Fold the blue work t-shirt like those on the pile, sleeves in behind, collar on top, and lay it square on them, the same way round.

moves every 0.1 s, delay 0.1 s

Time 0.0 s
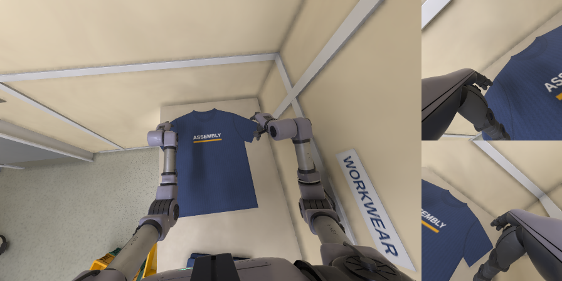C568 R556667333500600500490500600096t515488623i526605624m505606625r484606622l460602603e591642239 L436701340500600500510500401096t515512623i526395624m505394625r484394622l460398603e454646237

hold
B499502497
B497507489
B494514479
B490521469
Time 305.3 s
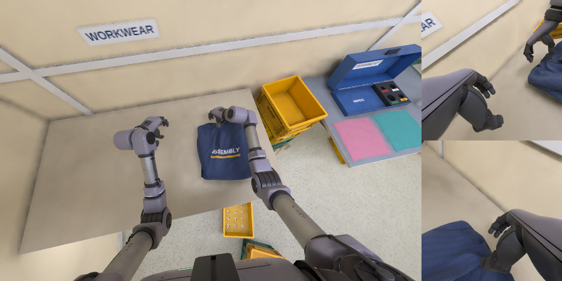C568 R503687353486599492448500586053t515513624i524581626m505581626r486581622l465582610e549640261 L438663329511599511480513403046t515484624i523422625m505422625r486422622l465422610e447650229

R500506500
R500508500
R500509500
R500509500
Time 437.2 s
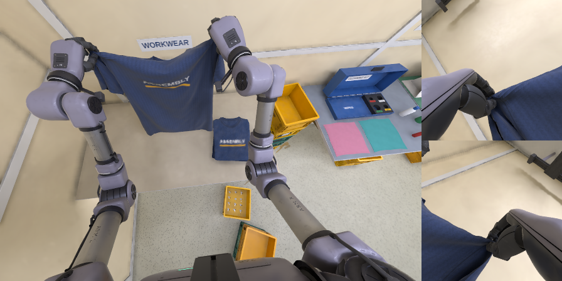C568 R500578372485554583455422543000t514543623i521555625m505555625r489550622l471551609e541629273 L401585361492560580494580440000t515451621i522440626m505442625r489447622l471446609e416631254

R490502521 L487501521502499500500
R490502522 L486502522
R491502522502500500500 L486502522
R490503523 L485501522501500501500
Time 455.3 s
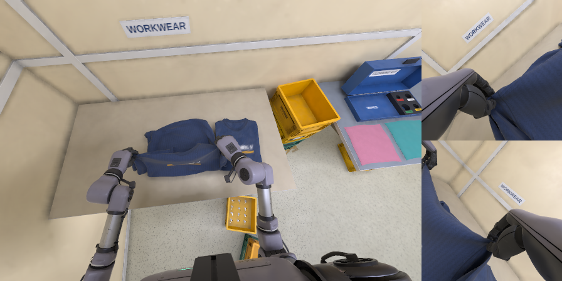C568 R507661309483589543446455571000t513544623i521555625m505555625r489550622l471551609e551653197 L404671298497594535497535406000t515451621i522440626m505442625r489447622l471446609e407642176

R498509519497500499500 L497509518496500500500
R498509520497500500500 L497508519496500500500
R499509520497499500500 L498509518496500500500
R498510519496499500500 L498510517496500500500
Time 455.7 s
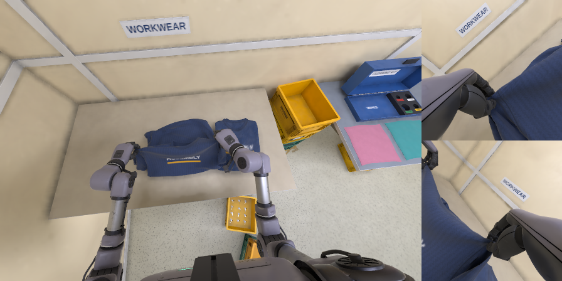C568 R506665318483591539446459573000t513544623i521555625m505555625r489550622l471551609e552654208 L403675306497596529498529404000t515451621i522440626m505442625r489447622l471446609e412647187

R498510519496500500500 L498510517496500499500
R498509519497500499500 L497509517496500499500
R498510519497500499500 L497511517496499500500
R498511519497500500500 L498511517496499500500
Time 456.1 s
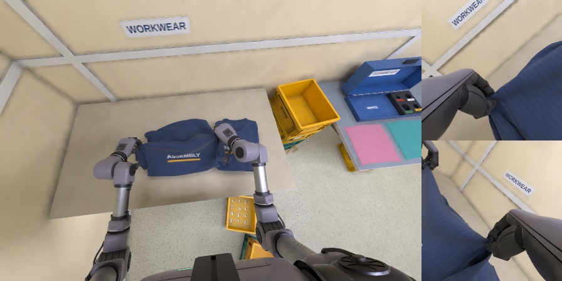C568 R505670327484593533445464575000t513544623i521555625m505555625r489550622l471551609e552654220 L402680314498597522498522403000t515451621i522440626m505442625r489447622l471446609e416650201

R499511518497499500500 L498511516496500500500
R499511517497499500500 L497511516496500500500
R498512518497500500500 L497512516496500500500
R498512518498500499500 L498512515496500500500
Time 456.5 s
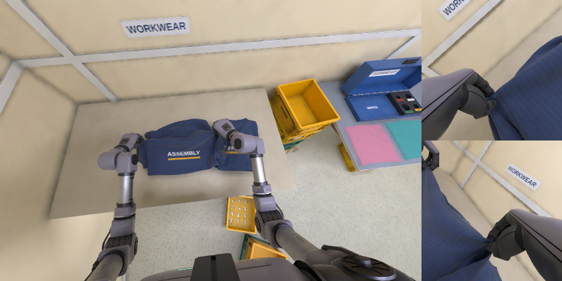C568 R505675333483594529444467576000t513544623i521555625m505555625r489550622l471551609e552653227 L401685320499599517498517401000t515451621i522440626m505442625r489447622l471446609e418650209

R498512517498500499500 L498512514496500500500
R499513516497500500500 L498512514497500500500
R499514517497499500500 L497513515497500500500
R499514517497499500500 L498514514496500499500
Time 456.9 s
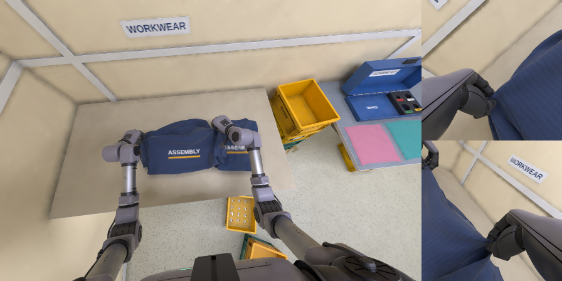C568 R504680341484596525444470577000t513544623i521555625m505555625r489550622l471551609e551652235 L400690326499599512498512401000t515451621i522440626m505442625r489447622l471446609e421650218

R498515517497500500500 L498514514496500499500
R498515516497500499500 L498514513497500500500
R498516516497500499500 L498515513497500500500
R499515516498500500500 L498515513496500500500
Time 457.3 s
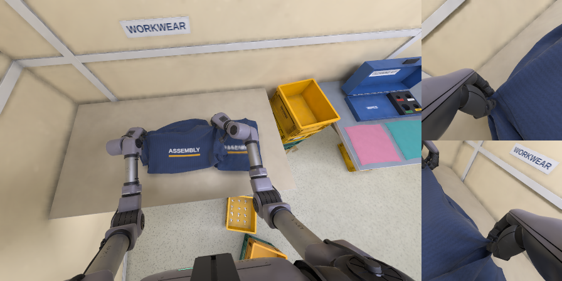C568 R503687348484597520443475578000t513544623i521555625m505555625r489550622l471551609e551649244 L399697332500600506498506400000t515451621i522440626m505442625r489447622l471446609e423648228

R499516515498500500500 L498516513496500500500
R499516514497499499500 L498515511497500500500
R499509508 L499508506498500500500
R500503503500500500500
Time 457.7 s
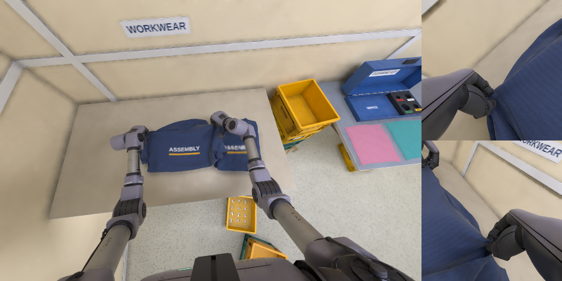C568 R503694354485598516442478578000t513544623i521555625m505555625r489550622l471551609e550644254 L398704337501600500498500400000t515451621i522440626m505442625r489447622l471446609e424644238

L500500500
hold
hold
L500500500
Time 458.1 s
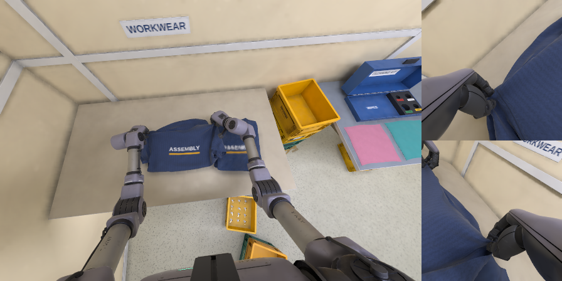C568 R503694354485597516442478579000t513544623i521555625m505555625r489550622l471551609e550645254 L398704337500600500498500400000t515451621i522440626m505442625r489447622l471446609e424644238

hold
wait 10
R500490496 L500489497501500500500
R501480492501500500500 L501479493502500500500
R501477489502500500500 L501476489502500501500
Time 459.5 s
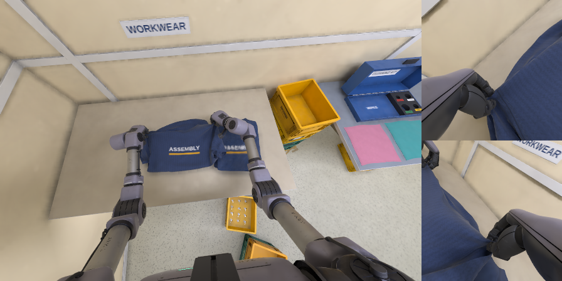C568 R503691353485597517442477578000t513544623i521555625m505555625r489550622l471551609e550645253 L398700336500600501498501400000t515451621i522440626m505442625r489447622l471446609e424644237

R501478488502501500500 L501478488502500500500
R501478487 L501479488502500500500
R501480486501500501500 L501479488502500500500
R502481486502500501500 L502480487502500500500
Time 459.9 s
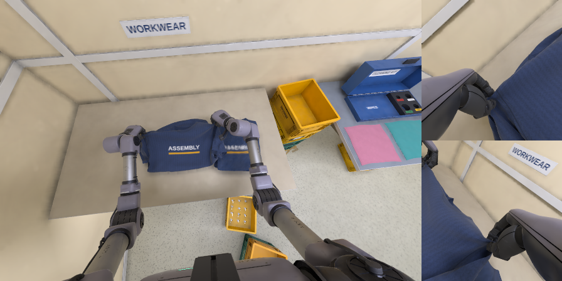C568 R504681348485597519443475578000t513544623i521555625m505555625r489550622l471551609e551648246 L399690331499600505498505400000t515451621i522440626m505442625r489447622l471446609e422647229

R502481485502500500500 L502481485502500500500
R502482484 L502483484502500500500
R502483483501500500500 L502483484502500500500
R503484480502500501500 L502483482502500500500
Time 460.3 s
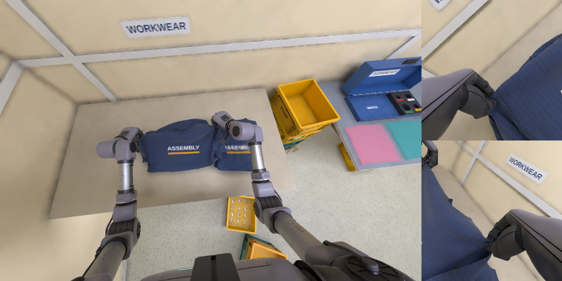C568 R504673341484596522443473578000t513544623i521555625m505555625r489550622l471551609e552650240 L400682325499600508498508400000t515451621i522440626m505442625r489447622l471446609e419649221

R502483476502500501500 L502484478502500500500
R503483471 L503484473502500500500
R503484470501500501500 L503484471502500500500
R504485469502500501500 L503485470502500500500
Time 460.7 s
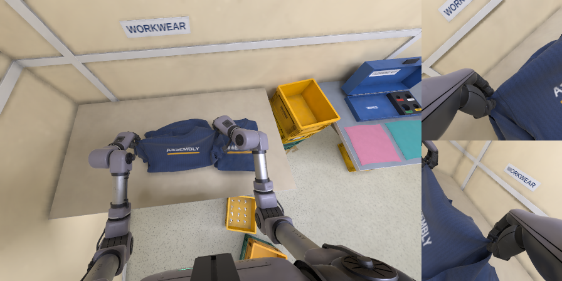C568 R506666330483595525444470577000t513544623i521555625m505555625r489550622l471551609e553653230 L401675314498599512498512401000t515451621i522440626m505442625r489447622l471446609e415649209

R504485468 L503486469502500500500
R503486470501500500500 L503488471502500500500
R502489475501500501500 L503489476502500500500
R502492481502500501500 L502492482502501500500
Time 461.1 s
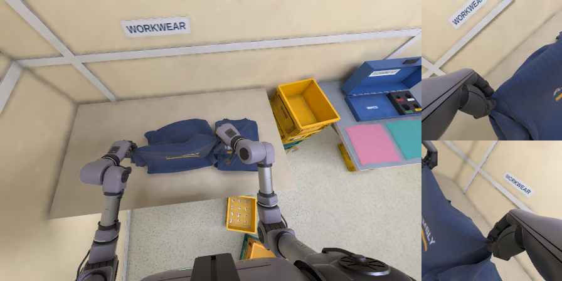C568 R507659317483595528444467576000t513544623i521555625m505555625r489550622l471551609e554654219 L402669302498599515499515401000t515451621i522440626m505442625r489447622l471446609e407645193

R502495489 L501496489
R500499498499500500500 L500499497499500499500
R500503506497499500500 L500502506497500499500
R499505514496499500500 L499505513497500499500
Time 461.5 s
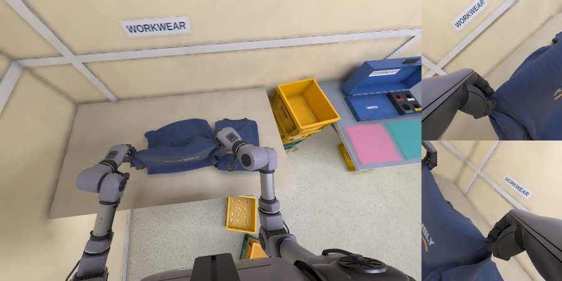C568 R507658313482594528445467576000t513544623i521555625m505555625r489550622l471551609e555654214 L402667298499599515498515401000t515451621i522440626m505442625r489447622l471446609e402642187

R498507518496499499500 L498507517496500500500
R497510522496499499500 L497509520496500500500
R497512526497499500500 L497510524496500500500
R497514528497499500500 L497512525496500500500
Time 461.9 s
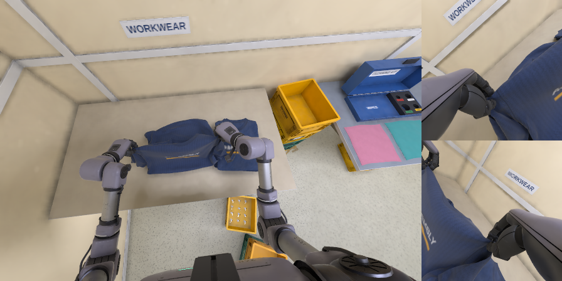C568 R507662321482596522443472577000t513544623i521555625m505555625r489550622l471551609e554654222 L402671305499600510498510401000t514451621i522440626m505442625r489447622l471446609e408646197

R497514528496499499500 L497513526496500500500
R497514528496499499500 L497513526497500500500
R497515526497499500500 L497513524497500500500
R498515523497499500500 L498513521496500500500
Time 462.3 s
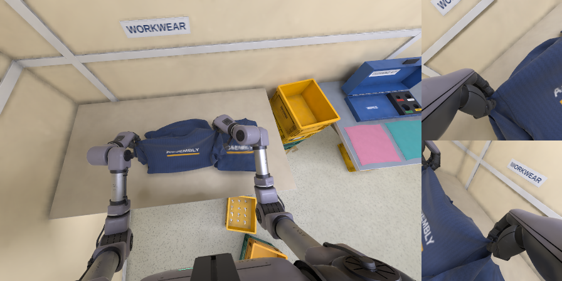C568 R505670335483597515441477578000t513544623i521555625m505555625r489550622l471551609e553651237 L400678318500600503498503400000t514451621i522440626m505442625r489447622l471446609e416648215

R498514520497500500500 L498512518496500500500
R498513517497500500500 L498512515496500500500
R498514515497499500500 L498512513496500499500
R499514514497499500500 L498512512496500499500
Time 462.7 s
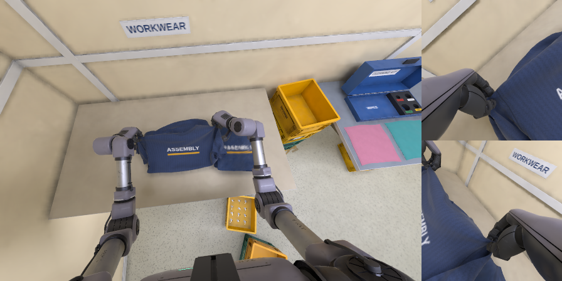C568 R504676342483598510440481578000t513544623i521555625m505555625r489550622l471551609e553648245 L400683324501600497498497400000t514451621i522440626m505442625r489447622l471446609e419647225

R499515513497499500500 L498512512496500500500
R499515512497499500500 L498513511496500500500
R499514510497499500500 L499512510496499500500
R499515508497499500500 L499513507496499500500
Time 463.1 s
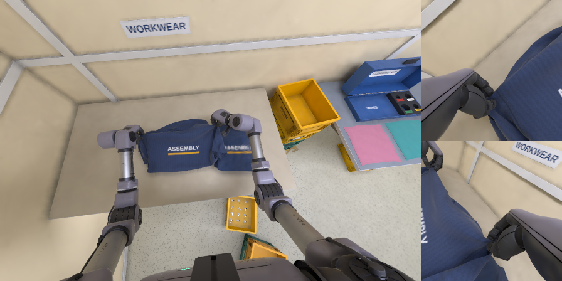C568 R504681347482598505439485578000t513544623i521555625m505555625r489550622l471551609e552646250 L399688329502600491498491400000t514451621i522440626m505442625r489447622l471446609e420646232

R500514507497499500500t508537476 L499513505496500500500
R500514504 L499513502
R500513502 L500513501499500500500
R500514500 L500514499
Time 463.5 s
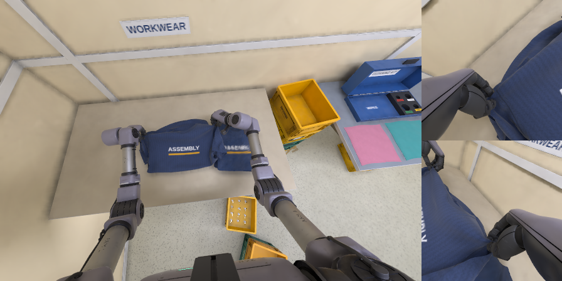C568 R504689349482598502438488578000t513544623i521555625m505555625r489550622l471551609e552644255 L399695330502599486498486401000t514451621i522440626m505442625r489447622l471446609e422644237

R500513500 L500512500
R500511500 L500511500
R500510499 L500510499
R500510498499500500500 L500510497
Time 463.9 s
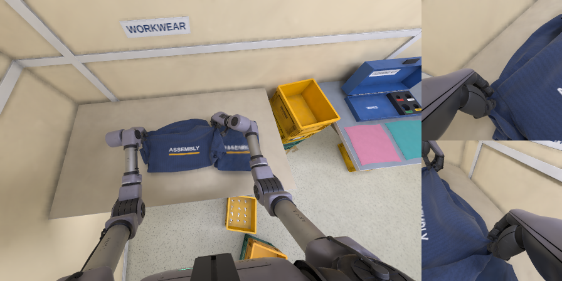C568 R504693349482598502438487578000t513544623i521555625m505555625r489550622l471551609e552644255 L399699330502599486498486401000t514451621i522440626m505442625r489447622l471446609e423644237

R500510497 L500510496499500500500
R500509496 L501509496
R500508495 L501509495
R501508494499500500500 L501510493499500500500
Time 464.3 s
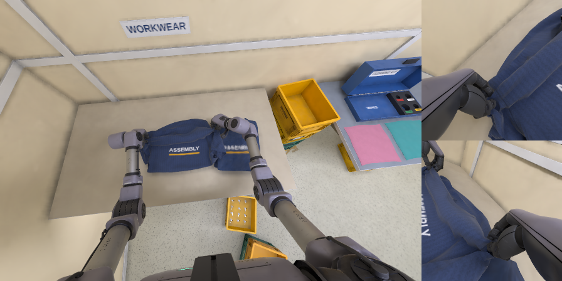C568 R504698348482598501438488578000t513544623i521555625m505555625r489550622l471551609e552644254 L399704328502599485498485401000t514451621i522440626m505442625r489447622l471446609e424645236

R501508493 L500509492
R501508493499500500500 L501507493
R500508491 L501507491
R501507491 L501508490499500500500
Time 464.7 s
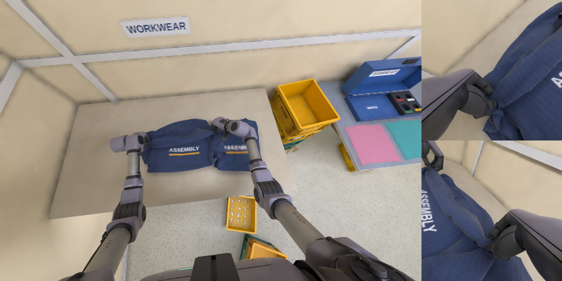C568 R504701344482598500438489578000t513544622i521555625m505555625r489550622l471551609e552646252 L399707325502599485498485401000t514451621i522440626m505442625r489447622l471446609e424646233

R501505490499499500500 L501507489
R501505489 L501505489499500500500
R501505488 L501505489
R501503492 L500503492
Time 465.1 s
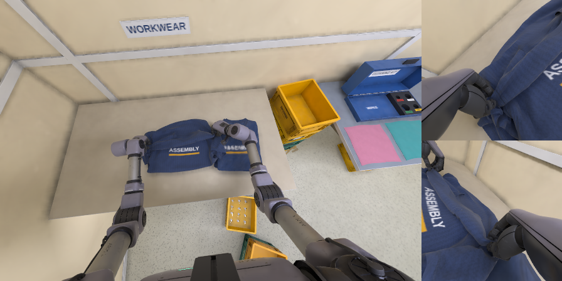C568 R504703340482598499438490578000t513544622i521555625m505555625r489550622l471551609e552647248 L400710320502599483498483401000t514451621i522440626m505442625r489447622l471446609e424647229

L500501497
hold
hold
hold
hold
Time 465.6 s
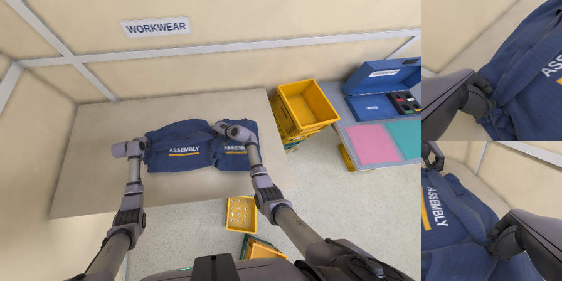C568 R504703339482598499438490578000t513544622i521555625m505555625r489550622l471551609e552648247 L400710319502599483498483401000t514451621i522440626m505442625r489447622l471446609e424648228

R500501499 L501501500
R501502499
hold
hold
hold
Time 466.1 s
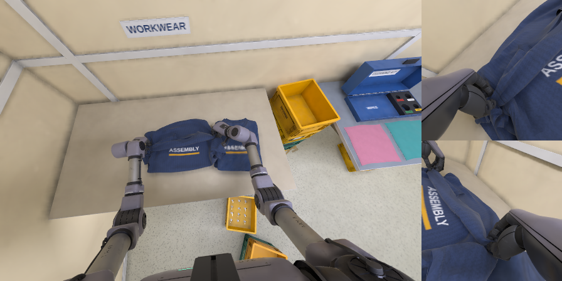C568 R505704339482598499438490577000t513544622i521555625m505555625r489550622l471551609e553648247 L400710319502599483498483401000t514451621i522440626m505442625r489447622l471446609e424648228

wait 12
L500500500
L500500501t505475485i498522490m500511495l500499500
L500500502501500500500t502494497i499511496m500504498r500496500l499495500
Lt501510503i500504499m500501500r500495500l499495500
L500500500t501517503i500498499m500497500r499492500l499494500
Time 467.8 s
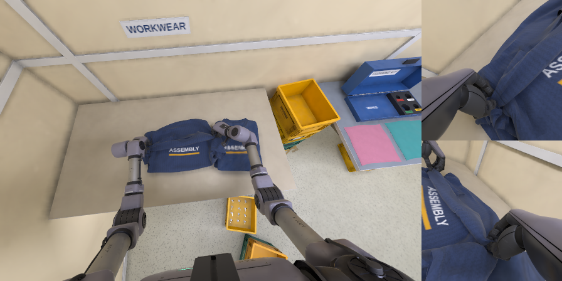C568 R505704339482598499438490577000t513544622i521555625m505555625r489550622l471551609e553648247 L400710320502599484498484401000t515452621i522440626m505442625r489445622l470444609e424648229

L500499501501500500500t501515504i500501500m500499500r500497500l500498500
Lt500512502i500497500m500496500r500496500l499496500
L500499501t500504500m500498500
L500499501501500500500t499504500i500495500m500495500r500495500l499494500
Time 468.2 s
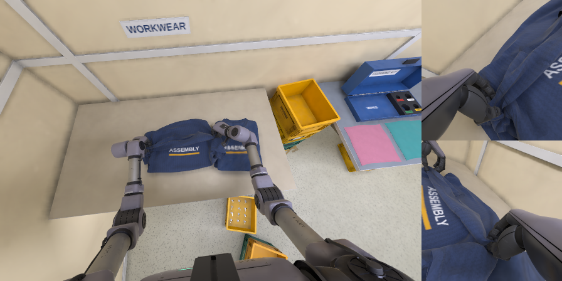C568 R505704339482598499438490577000t513544622i521555625m505555625r489550622l471551609e553648247 L400710320502599485498485401015t515469625i522440625m505439625r488439621l469439609e424648229

L500498502t500499499i500498500m500499500r500499500l500498500
L500498501t500503500i500496500m500496500r500496500l499496500
L500497501501500500500t500501500i500498500m500499500r500498500l500499500
L500493500502500500500t500505500i500495500m500495500r500495500l499496500
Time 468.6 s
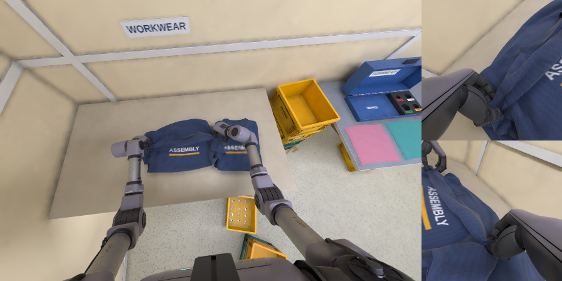C568 R505704339482598499438490577000t513544622i521555625m505555625r489550622l471551609e553648247 L400709321502599486498486401020t515471624i522436625m505435625r488435622l468434609e424648229

L501489500502500500500t500502500i500498500m500498500r500498500l500499500
L501485501502500500500t500505500i500496500m500496500r500496500l499496500
L502484501502500501500t500507500i501494500m500494500r499494500l499494500
L502487501t500509500i501492500m500492500r499492500l498492500
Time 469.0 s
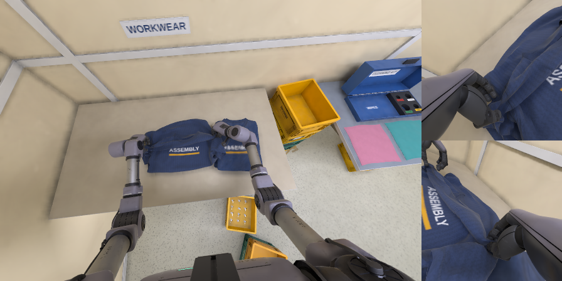C568 R505704339482598499438490577000t513544622i521555625m505555625r489550622l471551609e553648247 L400703322501599489498489401029t515475624i522431625m505431625r487431622l467431609e423648227

L504489502501500500500t500501500i500499500m500499500r500499500l500499500
L505489504t500501500i500499500m500499500r500499500l500499500
L507490505501500500500t500502500i500497500m500497500r500497500l499497500
L508490507
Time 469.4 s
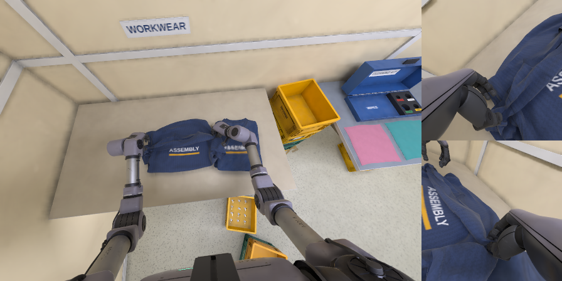C568 R505704339482598499438490578000t513544622i521555625m505555625r489550622l471551609e553648247 L402698323501600491499491400039t515480624i523426625m505426625r487426622l466425609e424648227

L510491507501500500500t500501500i500499500m500499500r500499500l500499500
L511492508t500502500i500499500m500499500r500499500l500499500
L513492509501500500500
L514493510
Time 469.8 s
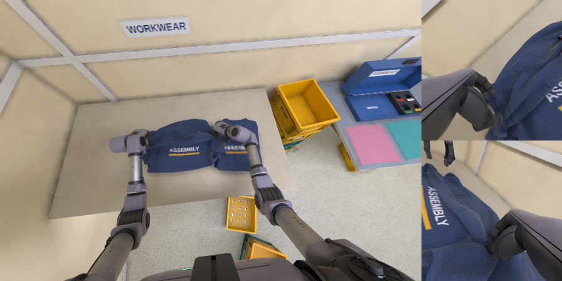C568 R505704339482598499438490578000t513544622i521555625m505555625r489550622l471551609e553648247 L406694326501600492499492400044t515482624i523424625m505424625r487424622l466423609e427648229

L515494510501500500500t500501500i500499500m500499500r500499500l500499500
L517495511
L518495512501500500500
L519496513
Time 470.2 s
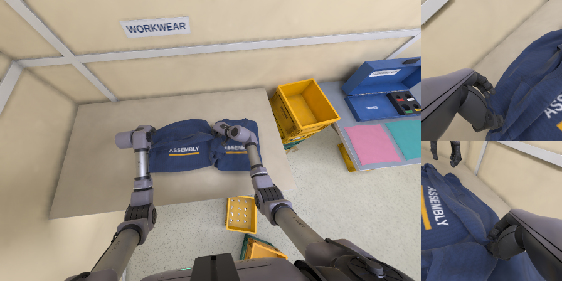C568 R505704339482598499438490578000t513544622i521555625m505555625r489550622l471551609e553648247 L414691332501600494499494400046t515484624i523423625m505423625r486422622l465422609e434648234

L519498513501500500500
L512499508
L504500502
hold
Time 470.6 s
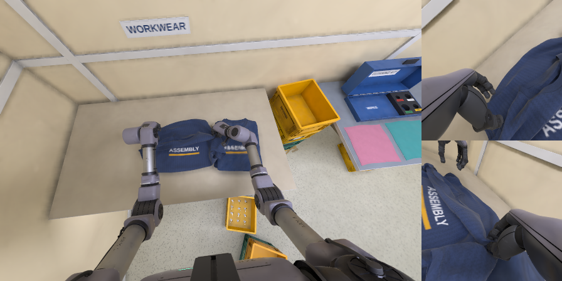C568 R505704339482598499438490578000t513544622i521555625m505555625r489550622l471551609e553648247 L419691336501600495499495400046t515484624i523423625m505423625r486422622l465422609e439647237

L500500500
hold
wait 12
L504505502t500499500r500501500l500501500
L509511504501499499500t500498500i500501500m500502500r500502500l500502500
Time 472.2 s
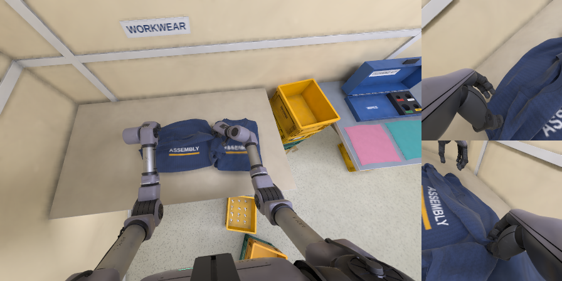C568 R505704339482598499438490578000t513544622i521555625m505555625r489550622l471551609e553648247 L419691336501600495499495400046t515484624i523423625m505423625r486422622l465422609e439647237

L511512504502498498500t500496500i500502500m500501500
L510512503501498499500t501486498i499507499m500503499r500503500l501503500
L509512504501498499500t500499500i500502500m500502500r500502500
L508511504502498498500t500494499i500504500m500503500r500503500l501502500
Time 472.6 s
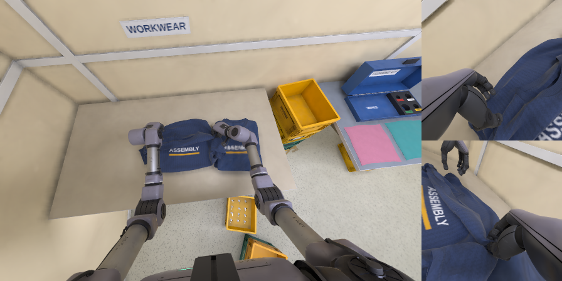C568 R505704339482598499438490578000t513544622i521555625m505555625r489550622l471551609e553648247 L423696337503600496501496400038t515478624i523426625m505424625r487425622l466424609e442647237

L507511503502498499500t501486497i499508499m500506499
L507511502501498499500t500501500i500502500m500502500r500502500l500502500
L507511502501498499500t500503501i500500501
L504511502501498499500t499508502m500500501r500501500
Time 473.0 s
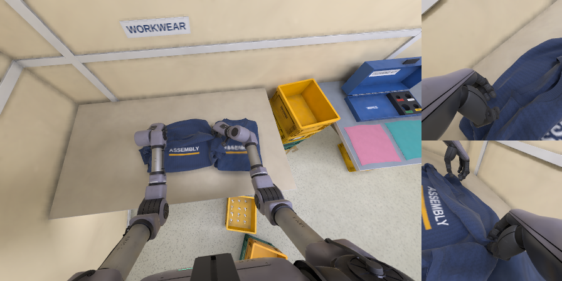C568 R505704339482598499438490578000t513544622i521555625m505555625r489550622l471551609e553648247 L427701339505600498504498400022t516468622i522432624m505429624r487428622l466426609e444647238

L503511500501498498500t500501500m500500501r500502500l500502500
L502510500501498498500t500502501m500502501
L500511500m500501500
L500512500
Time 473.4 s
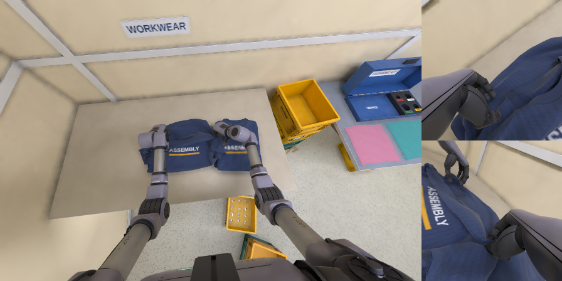C568 R505704339482598499438490578000t513544622i521555625m505555625r489550622l471551609e553648247 L428705339507600500507499400030t515475624i523430626m505429626r487430622l467429609e445647238

L500512500
L500512499
L500511499
L500510499
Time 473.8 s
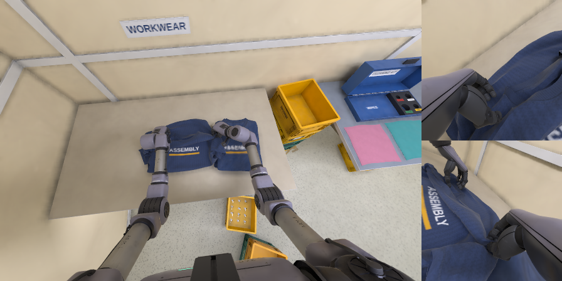C568 R505704339482598499438490578000t513544622i521555625m505555625r489550622l471551609e553648247 L428711339507600500507500400031t515476625i523430626m505430625r487430622l467429609e445646239

L500508500
L500505500
L500503499
hold
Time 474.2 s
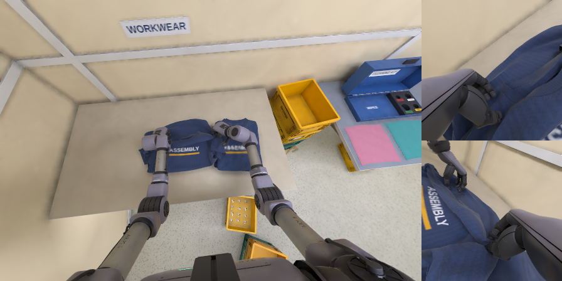C568 R505704339482598499438490578000t513544622i521555625m505555625r489550622l471551609e553648247 L428714339507600500507500400031t515476625i523430626m505430625r487430622l467429609e444646239

Lt500498500i500502500m500502500r500501500l500502500
Lr500502500
L500501500t500497500i500503500
Lt500493498i500504499m500502499r500504500l501503500
L500501501t501480494i499510497m500505498r501507500l501507500
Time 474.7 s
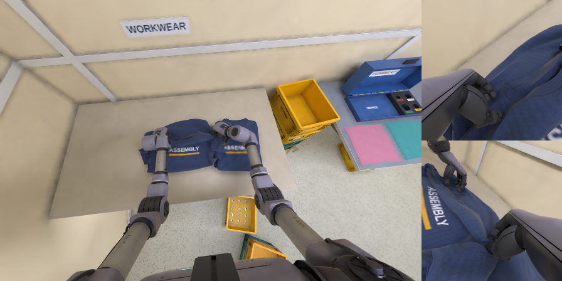C568 R505704339482598499438490578000t513544622i521555625m505555625r489550622l471551609e553648247 L428714339507600500507499400026t515474625i522434625m505432625r487432622l467431609e444646239

L500501502t503469489i499516495m500508498
L500500502501500500500t504465484i499518493m500510497
L500500502t504474486i499516494m500509497r500503500l501503500
L500500502t504476486i499518493m500507498r500503500l501503500
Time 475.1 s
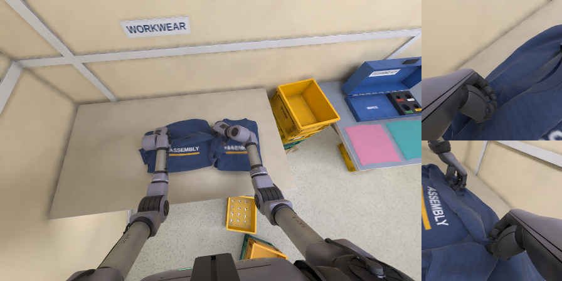C568 R505704339482598499438490578000t513544622i521555625m505555625r489550622l471551609e553648247 L428714340507600501507500400000t516454619i522441623m505441623r488438622l469437609e444646240

L499500503t503478487m500506498r500504500l501504500
Lt503479489i499518494r500504500l501503500
L500500502t503481490i499517494m500505499l501503500
L500500502t503479489i498518493m500506498r500503500l501503500
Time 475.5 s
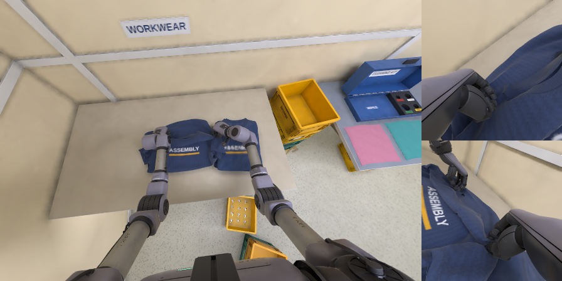C568 R505704339482598499438490578000t513544622i521555625m505555625r489550622l471551609e553648247 L428714341507600501507500400000t516454620i522441625m505443623r488443622l470442609e444645241

L500500502t503479489m500506498
L500500502t503475486i498520491m500507497r500502500
Lt504472483i498523490m500509497l500501500
L500500501r500501500
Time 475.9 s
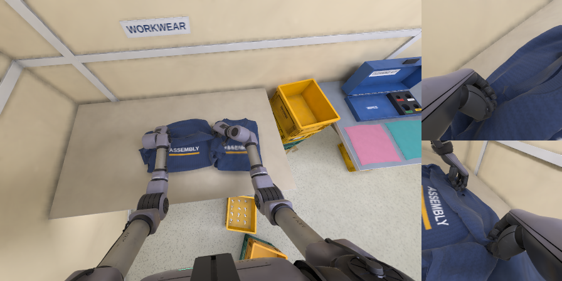C568 R505704339482598499438490578000t513544622i521555625m505555625r489550622l471551609e553648247 L428714342507600501507500400000t516453620i522441625m505444623r489446622l470445609e444644242

Lt504471482i498524489m500509496r500501500l500501500
L500500501t505469481i498525489m500509496r500502500l500502500
Lm500510496
hold
Lt505468480i498527488m500511495r500501500l500501500
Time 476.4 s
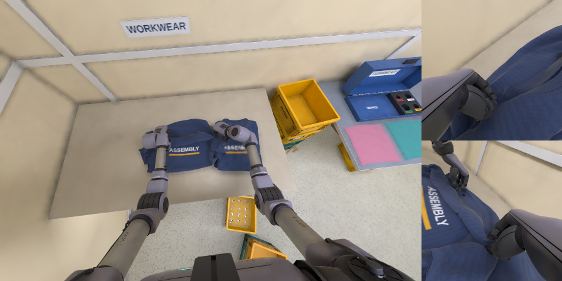C568 R505704339482598499438490578000t513544622i521555625m505555625r489550622l471551609e553648247 L428714343507600501507500400000t516454621i521441626m505444624r489448622l471447609e444644243

Lr500501500l500501500
Ll500501500
Lt505467479i498527487m500511495r500502500l500502500
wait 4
L499497501
L498494502
